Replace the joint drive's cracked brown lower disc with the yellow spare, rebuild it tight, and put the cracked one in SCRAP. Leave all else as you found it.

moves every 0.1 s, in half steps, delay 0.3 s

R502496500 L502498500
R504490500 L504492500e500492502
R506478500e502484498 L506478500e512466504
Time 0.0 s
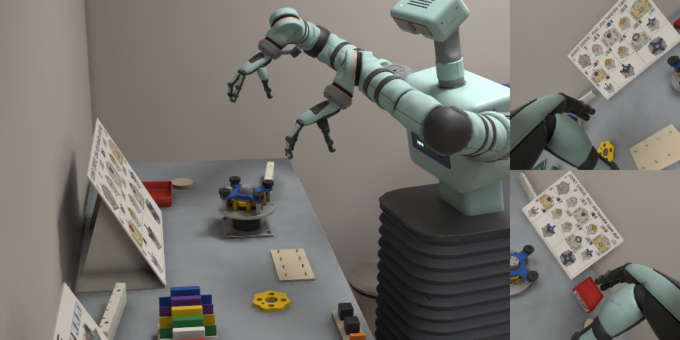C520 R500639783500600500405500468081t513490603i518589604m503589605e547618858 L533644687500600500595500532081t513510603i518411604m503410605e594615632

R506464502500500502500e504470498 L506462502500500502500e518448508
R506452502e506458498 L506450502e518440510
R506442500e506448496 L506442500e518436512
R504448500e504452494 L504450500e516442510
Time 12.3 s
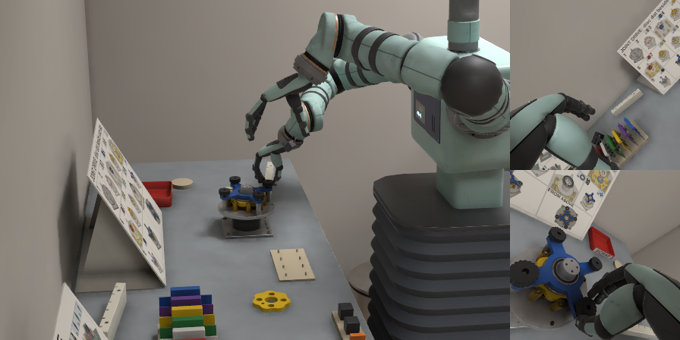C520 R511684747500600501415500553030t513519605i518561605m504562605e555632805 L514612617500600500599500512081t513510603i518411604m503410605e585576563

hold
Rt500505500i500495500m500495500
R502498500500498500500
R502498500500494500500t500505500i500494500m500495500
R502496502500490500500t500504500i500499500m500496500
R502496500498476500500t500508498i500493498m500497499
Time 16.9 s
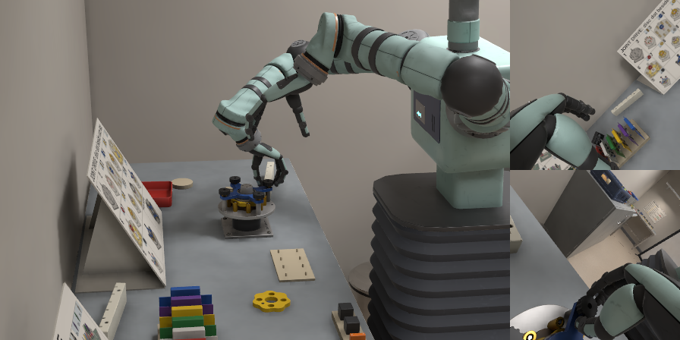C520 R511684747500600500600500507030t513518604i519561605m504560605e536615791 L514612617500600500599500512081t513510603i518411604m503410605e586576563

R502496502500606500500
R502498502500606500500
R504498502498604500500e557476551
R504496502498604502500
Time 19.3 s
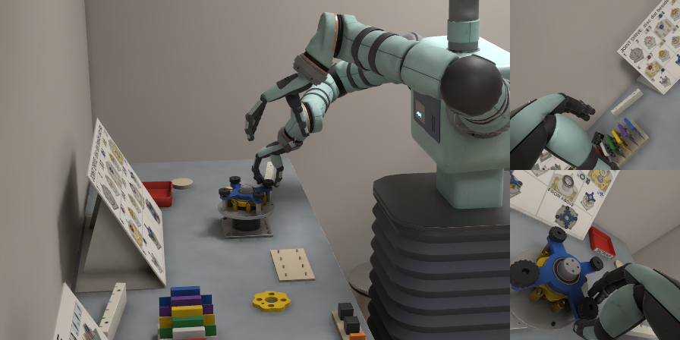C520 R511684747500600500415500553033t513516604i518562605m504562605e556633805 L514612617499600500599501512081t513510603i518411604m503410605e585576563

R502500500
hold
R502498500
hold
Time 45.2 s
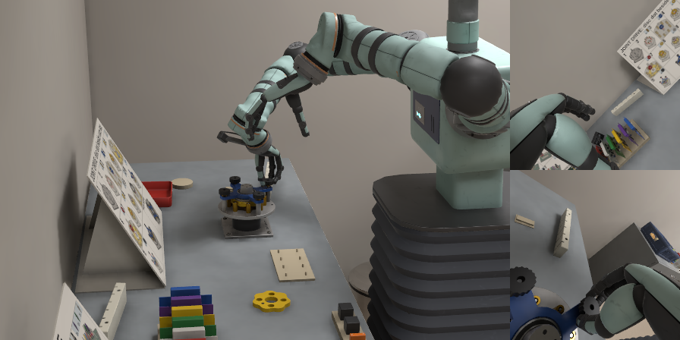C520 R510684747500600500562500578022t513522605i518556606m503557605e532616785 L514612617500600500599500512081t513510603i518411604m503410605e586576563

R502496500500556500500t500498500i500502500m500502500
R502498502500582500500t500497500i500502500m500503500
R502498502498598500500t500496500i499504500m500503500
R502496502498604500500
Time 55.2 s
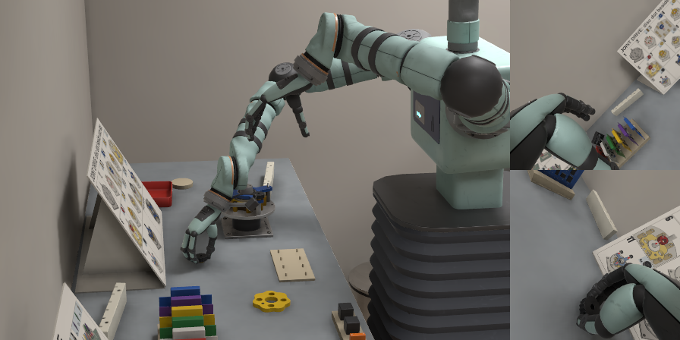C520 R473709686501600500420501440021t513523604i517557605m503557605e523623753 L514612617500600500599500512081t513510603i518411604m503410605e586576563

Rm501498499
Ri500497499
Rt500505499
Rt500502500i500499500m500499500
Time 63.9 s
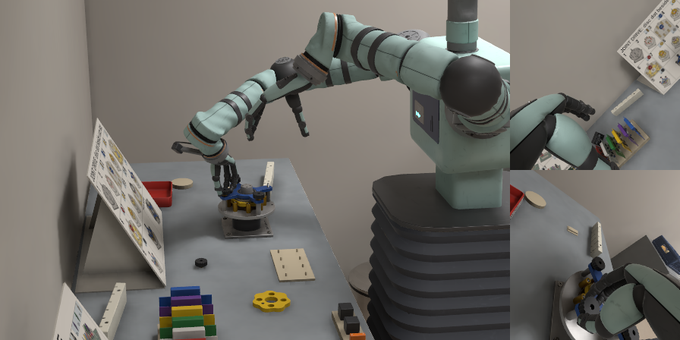C520 R484684732500600500553500585021t513523604i519557605m503557605e523620759 L514612617500600500599500512081t513510603i518411604m503410605e586576563

R502496500500574500500t499498500i500502500m500503500
R502496502500596500500t500495500i499503500m500504500
R502498502500604500500i499503500
R500498502500604500500i499502500
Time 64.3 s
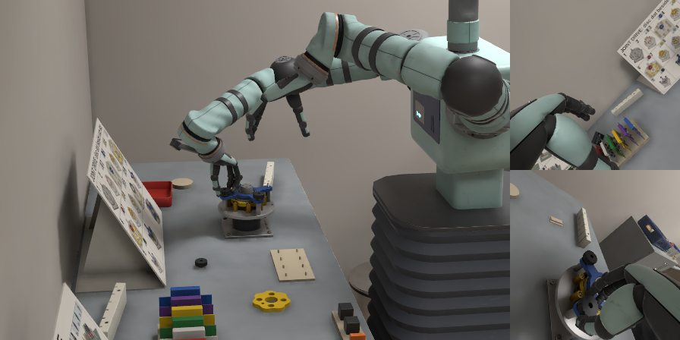C520 R484684731500600500579500561026t513521604i519560605m503559605e522618756 L514612617499600500599500512081t513510603i518411604m503410605e586576563

R502496504500604500500i499500500e511520540
R504496504498604500500e522538568
R504498504498604500500
R504498504498604500500e536524589
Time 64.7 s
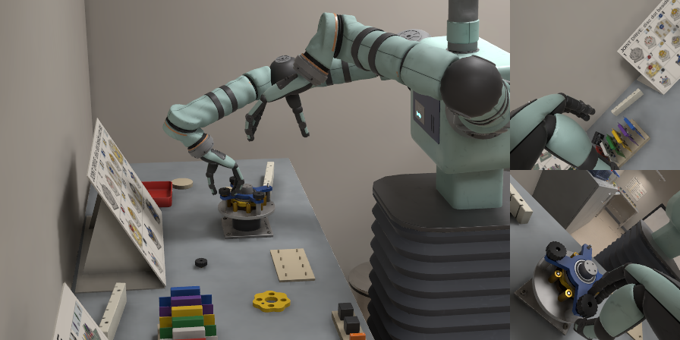C520 R484684731500600501599500486033t513517604i518562605m503562605e523620760 L514612617500600500599500512081t513510603i518411604m503410605e586576563

R502496504498604500500
R502496504498604500500
R504498502500604502500
R504496502500604502500
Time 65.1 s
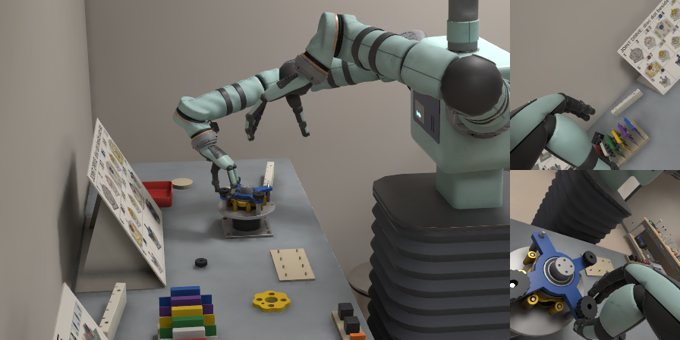C520 R484684732501600501559500419033t513517604i518562605m503562605e531625780 L514612617500600500599500512081t513510603i518411604m503410605e586576563

R504496502498604502500e544474567
R504498502498602502500
R504496500498596502500
R506494498498588502500
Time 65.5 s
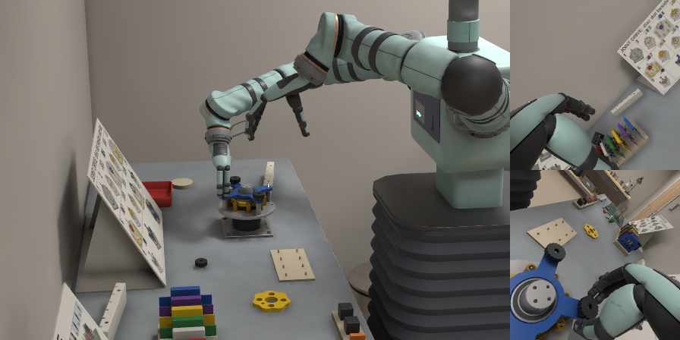C520 R484685732501600502473502404033t513517604i518562605m503562605e542622797 L514612618500600500599500512081t513510603i518411604m503410605e586576563

R508498496500588502500e514518510
R506496496500594502500e510548498
R500494498500602504500
R500494500502604504500
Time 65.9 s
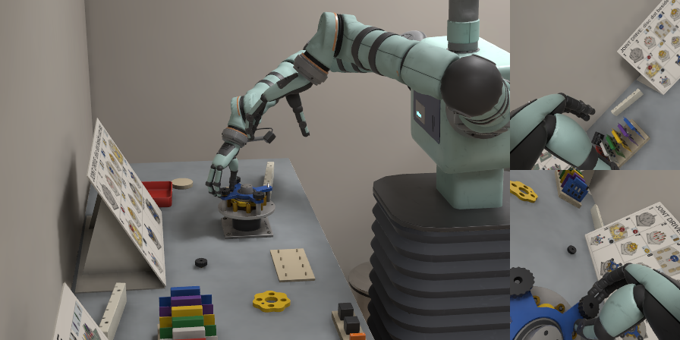C520 R485685732502600501423502436033t513517604i518562605m503562605e546618802 L514612617500600500599500512081t513510603i518411604m503410605e585576563

R500496500502604502500
R502496498502604502500
R502494498504574504500
hold
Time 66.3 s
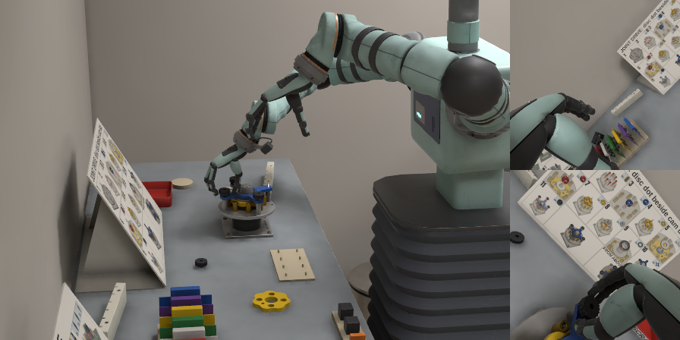C520 R484685732502600499400502510033t513517604i518562605m503562605e543628796 L514612617500600500599500512081t513510603i518411604m503410605e585577563

hold
R504496502502500500500
hold
R502496500500500500500t500501500i500499500m500499500
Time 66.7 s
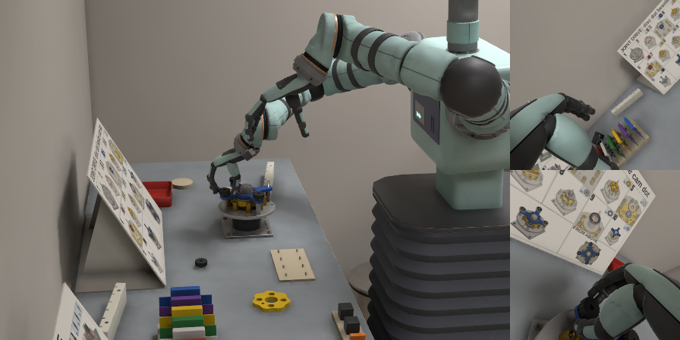C520 R484684732500600500409500541033t513517604i518562605m503562605e539632789 L514612617500600500599500512081t513510603i518411604m503410605e585576563

Rt500505500i500495500m500495500
R500498500i500495500
R502498500500496500500t500504500i500495500m500495500
R502498500500492500500t500501500i500498500m500499500
R502498502500480500500t502523492i499484495m500492497
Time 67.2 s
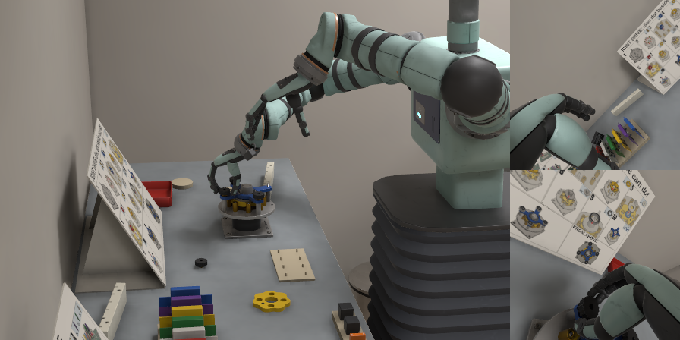C520 R484684732500600500409500541026t513520604i518558605m503559605e539632789 L514612617500600500599500512081t513510603i518411604m503410605e585577563

R504496502500464500500t505540479i499472487m501486494
R504496502500440500500t506544472i499468483m501484492e521476538
R502496502498412500500t505541476i499469485m501484493
R502496504498398500500t504537480i499472487m500485494
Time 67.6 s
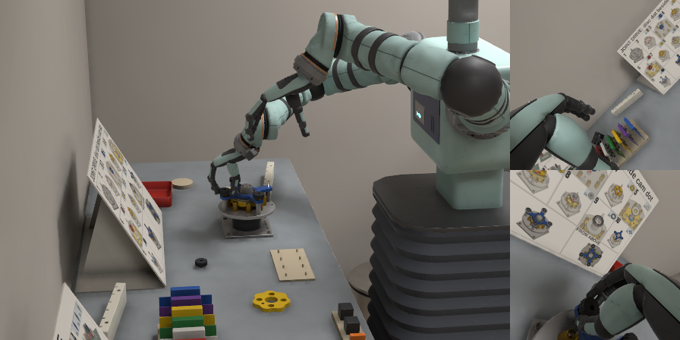C520 R484684732500600500404500526020t514524604i517556605m503556605e541630792 L514612617500600500599500512081t513510603i518411604m503410605e586577563

R502496502500394500500t503532484i499477490m500488495
R502496502500398500500t501526489i499481493m500490497
R500496504498406500500t500519493i501486495m500493498
R498496504498408500500t498511497i502490498m500496499
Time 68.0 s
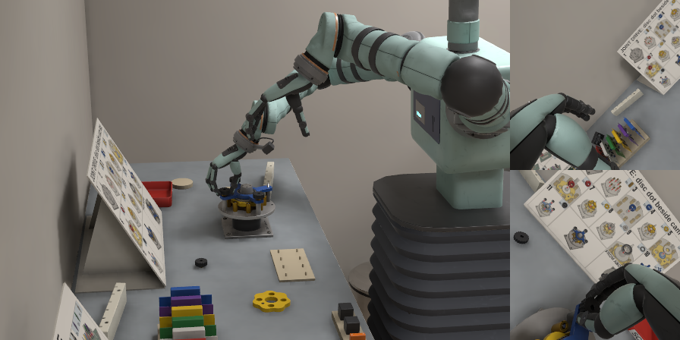C520 R485684732501600501406501465019t514524604i518556605m504556605e546622801 L514612617499600500599501512081t513510603i518411604m503410605e586576563

R498496502498404500500t497508498i500493498m500497499
R498496502498400500500t497505499i500495499m501498500
R500496500498398500500
R500496500498396500500t498512497i500492498m500497499
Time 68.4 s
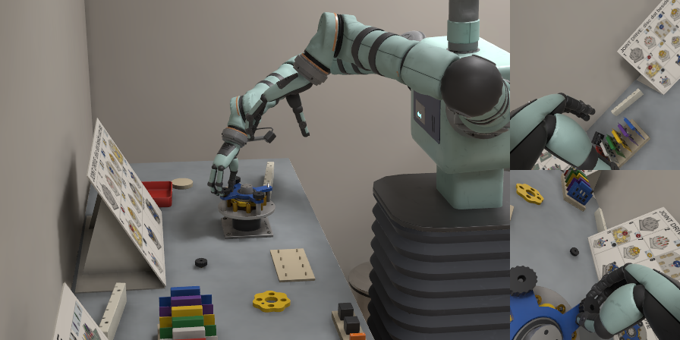C520 R485684732500600501462501408021t514522604i518556605m503556605e544620800 L514612617499600500599501512081t513510603i518411604m503410605e585576563

R500496500498394498500t499518495i499488497m500494498
R500496498500394500500t499519494i499487496
R500496496502394500500
R500496496502394500500t498516495i499488496
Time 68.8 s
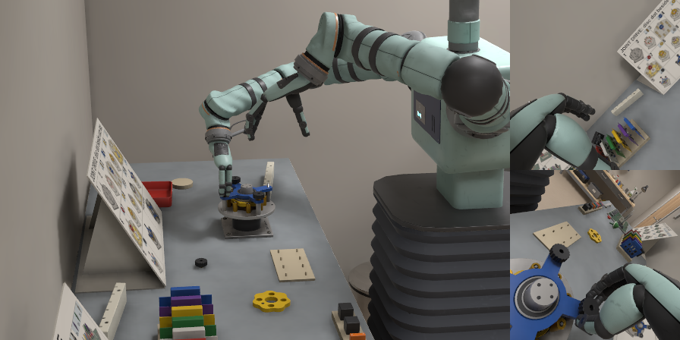C520 R485684732500600500529500404021t514523604i518556605m503556605e535625786 L514612618500600500599500512081t513510603i518411604m503410605e585576563

R500496496502394500500t498515495i499489497
R502496496502394500500
R502496496502394500500t498514496m500495498
R502496496500394502500e489488450
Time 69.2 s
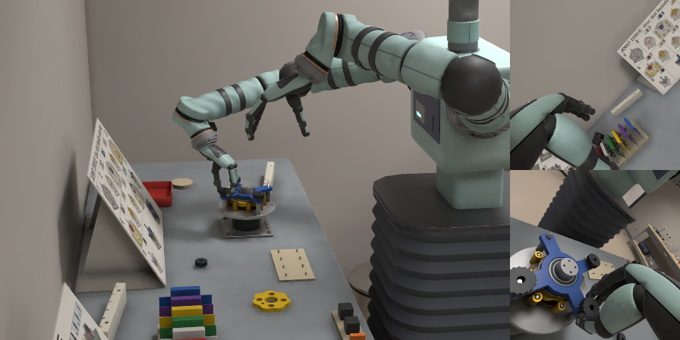C520 R484684732500600499589500454021t514523604i518556605m503556605e526625766 L514612618500600500599500512081t513510603i518411604m503410605e585576563

R502496494500394502500e491480472
R504496496502394500500e492476488
R504496496502394500500e494478504
R504496496500410500500
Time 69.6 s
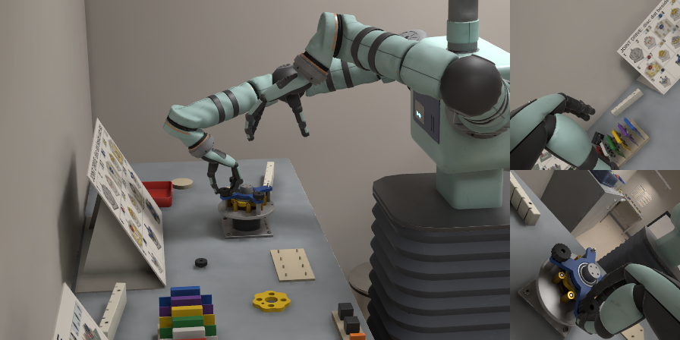C520 R484684732500600499595501532021t514523604i518556606m503556605e523622757 L514612617500600500599500512081t513510603i518411604m503410605e586576563

R504496496500450500500
hold
hold
hold
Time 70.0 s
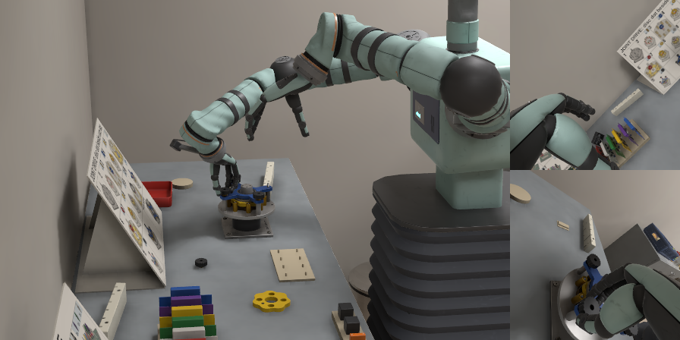C520 R484684732500600500553500585021t514523604i518556606m503556605e523620759 L513612617500600500599500512081t513510603i518411604m503410605e586576563

R506496498500504500500t498508498i500493498m500497499
R506496498500510500500t500501500i500499500m500499500
R504496498500524500500t500499500i500501500m500501500
R504496498500542500500t500499500i500502500m500502500
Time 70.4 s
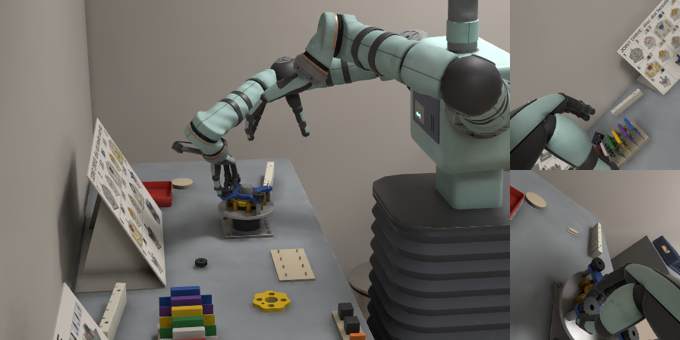C520 R484684732500600500552500586021t514523604i518556606m503556605e523620759 L514612617500600500599500512081t513510603i518411604m503410605e586576563

R504498498500570500500t500498500i500502500m500502500
R502498500498594500500t500498500i499502500m500503500
R502496502500602500500t500496500i499504500m500504500
R502496504500604500500t499496500i500503500m500503500
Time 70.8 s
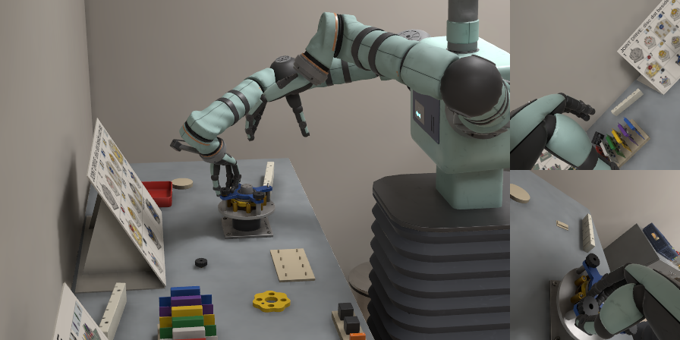C520 R484684732500600500571500570025t514521604i518559606m503558605e522618756 L514612617499600500599500512081t513510603i518411604m503410605e586576563

R502498504498604500500i500501499e509516538
R502498502498604500500e519534560
R504496504500604500500e528540577
R504496506500604500500
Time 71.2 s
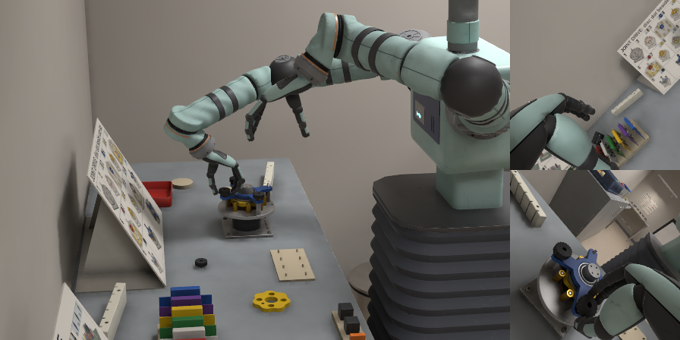C520 R484684731500600500599500490033t513517604i518562606m503562605e523619760 L514612617500600500599500512081t513510603i518411604m503410605e586576563

R502496504498604502500
R502498502498604502500
R504498502498604502500
R504496502498604502500
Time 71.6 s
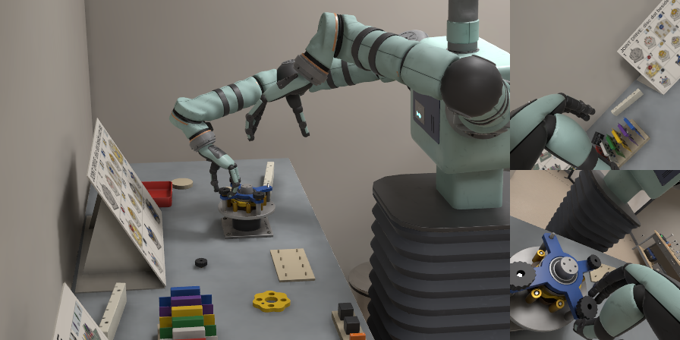C520 R484684732501600501569500428033t513517604i517562605m503562605e530625779 L514612617500600500599500512081t513510603i518411604m503410605e586576563

R504496502498604502500e546476567
R504496502500602502500
R504496500500596502500
R506498498498588502500
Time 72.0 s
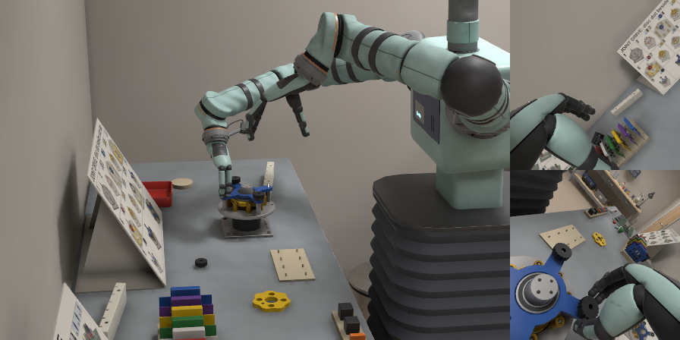C520 R484684732501600501496501400033t513516604i517562605m503562605e541622796 L514612617500600500599500512081t513510603i518411604m503410605e586576563

R506498496498588502500e514512512
R506496496500594502500
R502496498500600504500
R500494498500602504500
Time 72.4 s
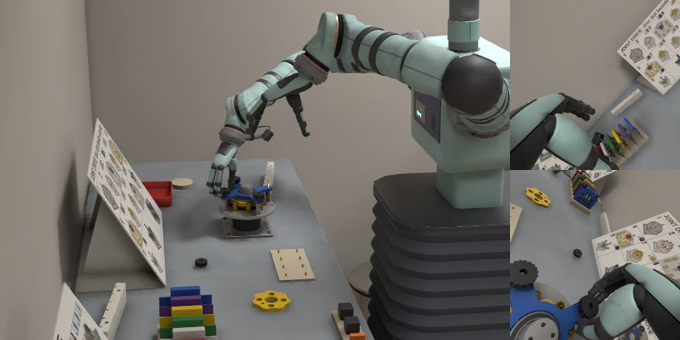C520 R484685732502600501431502428033t513516604i517562605m503562605e545618802 L514612617500600500599500512081t513510603i518411604m503410605e585576563

R500494498502604504500
R502494498504606502500
R502494498504580502500
R502494498504536504500
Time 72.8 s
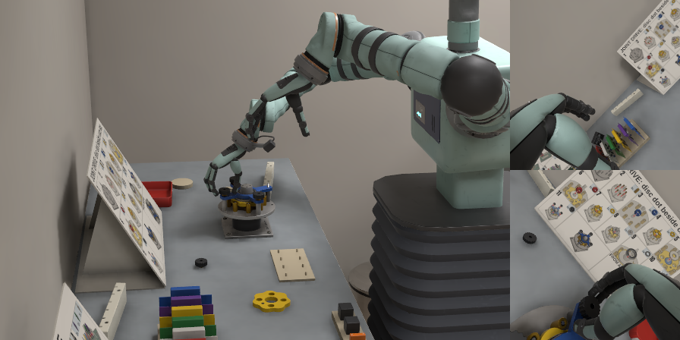C520 R484685732502600499400502496033t513516604i517562605m503562605e543627796 L514612618500600500599500512081t513510603i518411604m503410605e585576563

R502496500502510502500
hold
hold
Rt500506500i500496500m500495500
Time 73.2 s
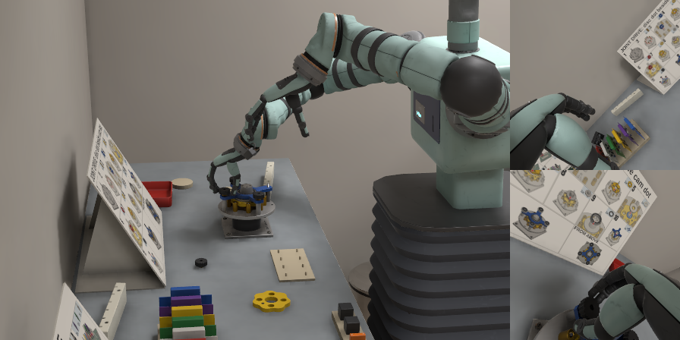C520 R484684732500600500409500541033t513516604i517562605m503562605e539631789 L513612617500600500599500512081t513510603i518411604m503410605e586576563

R502498500502498500500
R502498500500494500500i500496500m500495500
R502496500500488500500t500503500i500496500m500496500
R502496500500476500500t501510498i500494499m500497499
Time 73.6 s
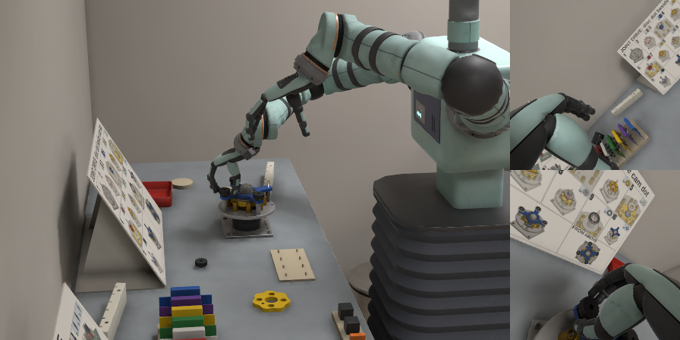C520 R484684732500600500409500541026t513520605i517559605m503559605e539631789 L514612617500600500599500512081t513510603i518411604m503410605e586576563

R504496502500458500500t503531487i500481493m501490495
R504496502500430500500t506544473i499471486m501484492
R502496502498408500500t504538478i499474488m501486494
R502496502498396500500t504536481i498476490
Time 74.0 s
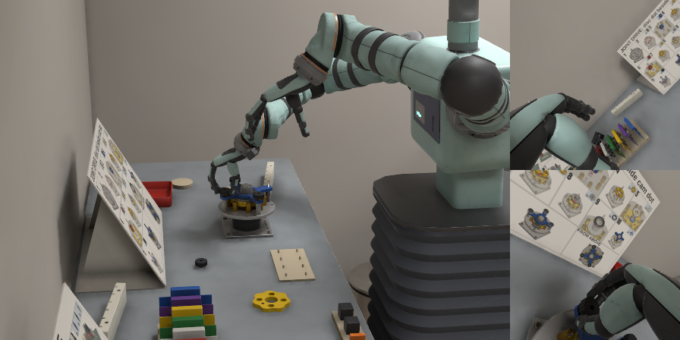C520 R484684732500600500404500528022t513523604i518557605m503556605e541629793 L514612617500600500599500512081t513510603i518411604m503410605e586576563

R502496502498394500500t503531485i498479492m501487495
R500496500498400500500t502526489i499482494m501490497
R500496500498408500500t501519493i499487496m501492498
R498496502500408500500t500513496i500491498m501495499
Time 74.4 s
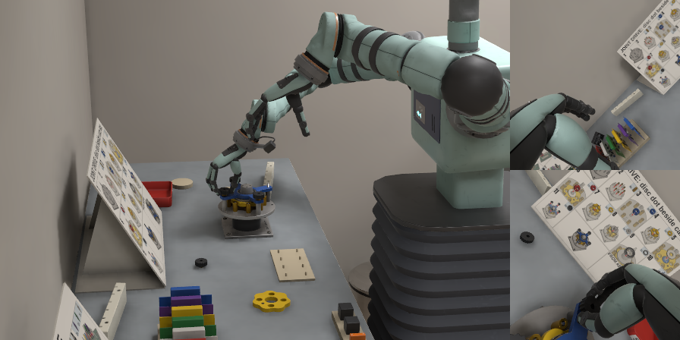C520 R485684732501600501409501459019t514525604i519556605m503556605e546621802 L514612618499600500599501512081t513510603i518411604m503410605e586576563

R498496500500404500500t499509498i499494499m501496499
R500496498498400500500t498506498i499496499m500497499
R500496498496396500500t498505498m500498499
R500496498498394498500t498508498m500497499
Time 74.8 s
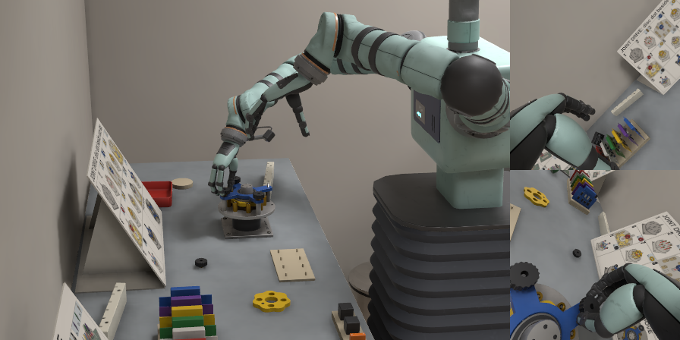C520 R484684732500600502458502409020t514524604i518557605m503556605e543620799 L514612617499600500599500512081t513510603i518411604m503410605e585576563

R500496498500394498500t499514497i500492498m501496499
R502496498500394500500t500523492i499486495m501493497
R502496496500394500500t501530487i499480493m501489496
R502496496502394500500t500528488i499482494m500490496
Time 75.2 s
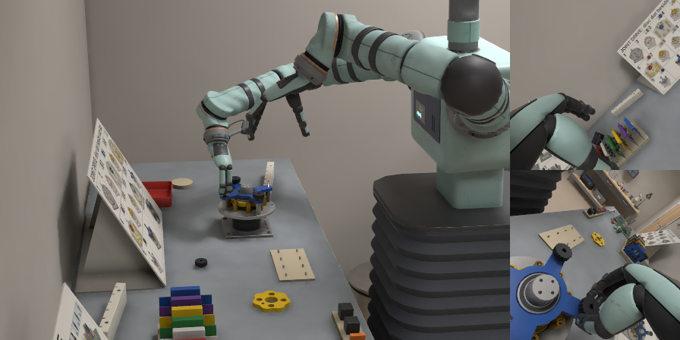C520 R484684732500600500535500406021t514523604i518557605m503556605e534625785 L514612618500600500599500512081t513510603i518411604m503410605e585576563

R502494496502394502500t500526490
R504496496502394502500t500524491i499484495m500491497
R504496496502394500500t499520493i499487496m501493498
R504496496502394500500t498516494i499490497m501495498e489486454
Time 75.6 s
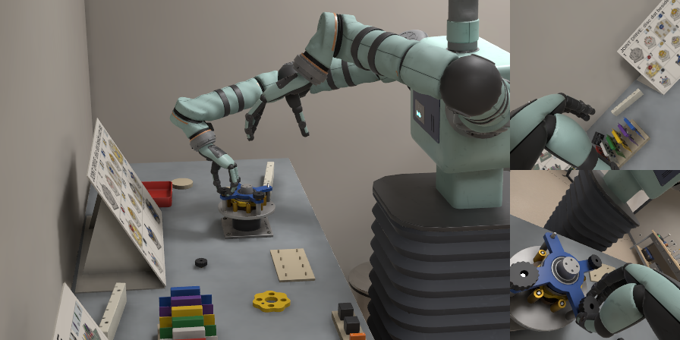C520 R484684732500600499591500460019t514524604i518556605m503555605e525625765 L513612618500600500599500512081t513510603i518411604m503410605e586576563

R504494496502394502500t497512496i499493498m501496498e489474478
R504494498502394500500t497508498i499495499m501497499e494474494
R504496498502394500500t497510497i499493498e496482508
R504496498500422500500t498517495i499489497m500494498
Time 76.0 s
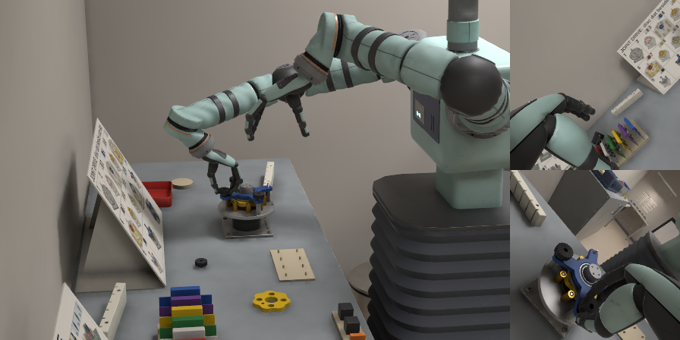C520 R484684732500600499593500537020t514524604i518557605m503556605e523621757 L514612617500600500599500512081t513510603i518411604m503410605e586576563

R504496498500466500500t499520493i499486496m500493497
R504496500t499522492i499485495m500492497
R504496500500498500500
Rt499521492
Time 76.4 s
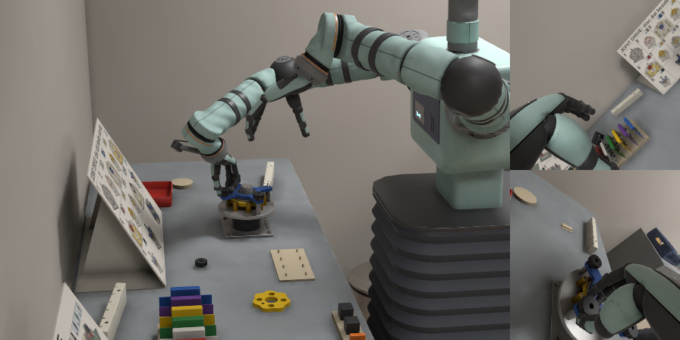C520 R484684732500600500552500585020t514524604i518557605m503556605e523619759 L514612617500600500599500512081t513510603i518411604m503410605e586576563

Rt499520493i499486496
R504496500500502500500t499510497i500493498m500496499
R504496500500506500500t500499500i500501500m500501500
R504496500500518500500
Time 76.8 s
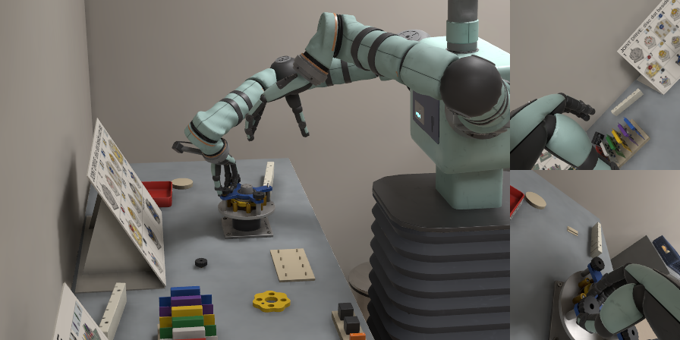C520 R484684732500600500551500586020t514524604i518557605m503556605e523619760 L514612617500600500599500512081t513510603i518411604m503410605e586576563

R504496498500534500500t500499500i500502500m500502500
R502496500500558500500t500499500i500502500m500502500
R502496502500586500500t500497500i500503500m500503500
R502496502500600500500t500496500m500503500
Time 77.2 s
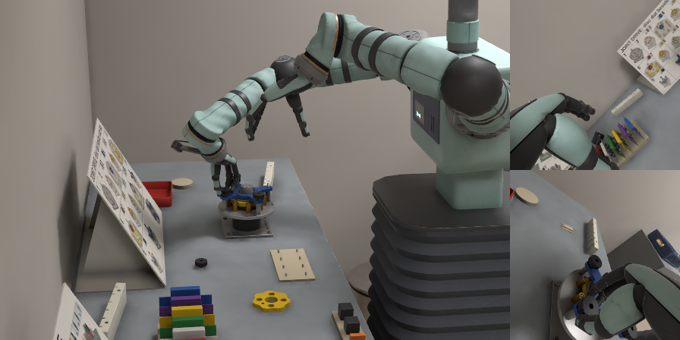C520 R484684731500600500567500574024t514522604i518560605m503558605e522619758 L514612617500600500599500512081t513510603i518411604m503410605e586576563

R500496502500604500500i500501500
R502498504500604500500m500502500
R504498504500604502500t499498500i499500500e515528556
R504498504498604500500e528546575
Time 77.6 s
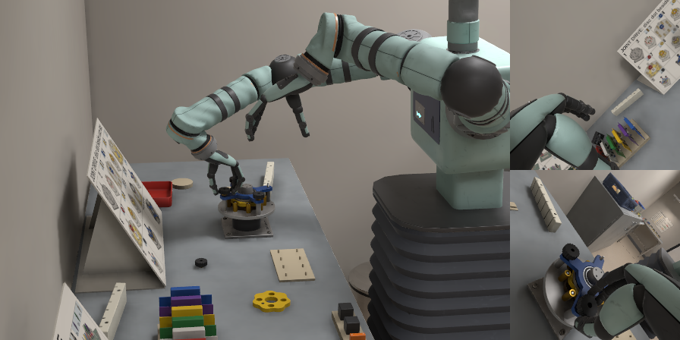C520 R484684731500600500598500517030t514518604i518562605m503561605e522618756 L514612617500600500599500512081t513510603i518411604m503410605e586576563

R502496506498604500500
R502496504498604500500
R502496502498604502500
R504498502500604502500
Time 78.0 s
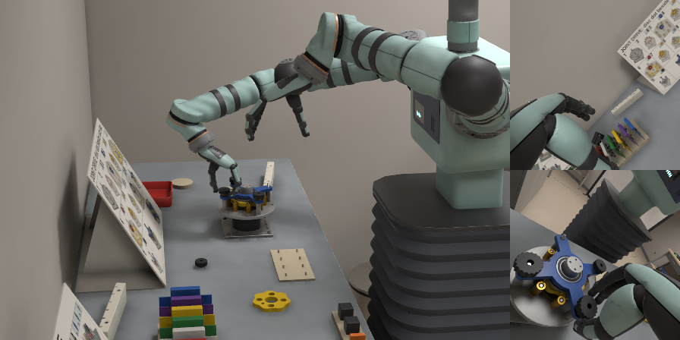C520 R484684732501600501575500434033t513517604i517562605m503562605e527624772 L514612617500600500599500512081t513510603i518411604m503410605e586576563

R504496502498604502500
R504496502498604502500
R502496502500604502500
R504498502498598502500
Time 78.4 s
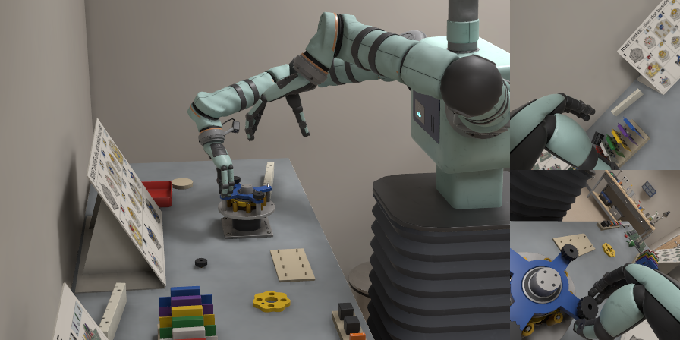C520 R484684732501600501514501401033t513516604i517562605m503562605e538624791 L514612617500600500599500512081t513510603i518411604m503410605e586576563

R506496500498592502500
R506496496498588502500
R506496496500590502500e512526506
R504496498500596502500
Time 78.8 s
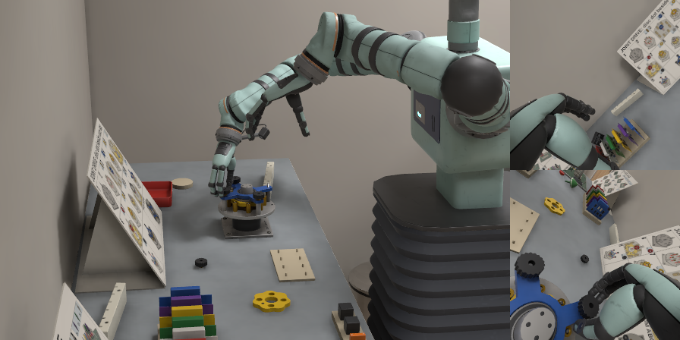C520 R484684732502600501442502418033t513516604i517562605m503562605e544617801 L514612618500600500599500512081t513510603i518411604m503410605e586576563

R500496498500602504500
R500494498502606504500
R502494498502606502500
R502494498504594502500
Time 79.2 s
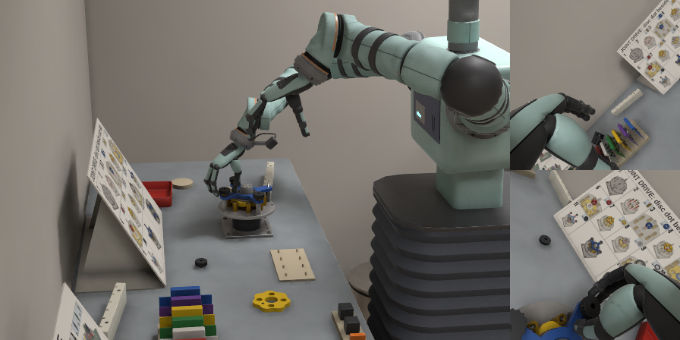C520 R484684732502600499401502488033t513516604i517562605m503562605e545624800 L514612618500600500599500512081t513510603i518411604m503410605e585576563

R502494498504554504500
R502494500504518502500
hold
hold
